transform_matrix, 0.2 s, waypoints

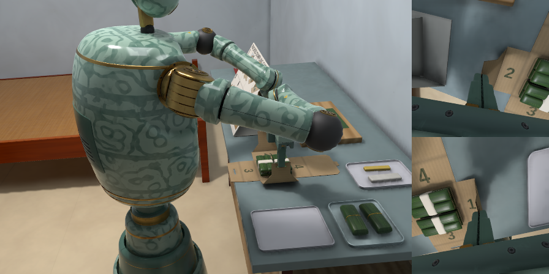R 383 -184 892, -3 -4 -100, -43 -90 5, 1. L 492 44 891, 11 22 -97, -42 -87 -25, 1. Base. Camera -336 -1071 1575, 41 79 -46, 87 -49 -6
right matrix: 0.902 -0.431 -0.031 0.383 -0.432 -0.901 -0.037 -0.184 -0.012 0.047 -0.999 0.892; gripper: 0.001
left matrix: 0.901 -0.419 0.108 0.492 -0.433 -0.873 0.225 0.044 0.001 -0.249 -0.968 0.891; gripper: 0.001
base: 0.000 0.000 0.000

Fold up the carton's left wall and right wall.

right matrix: 0.903 -0.430 0.027 0.381 -0.430 -0.899 0.082 -0.191 -0.011 -0.086 -0.996 0.895; gripper: 0.000
left matrix: 0.901 -0.394 0.181 0.497 -0.433 -0.822 0.369 0.055 0.004 -0.411 -0.911 0.879; gripper: 0.000
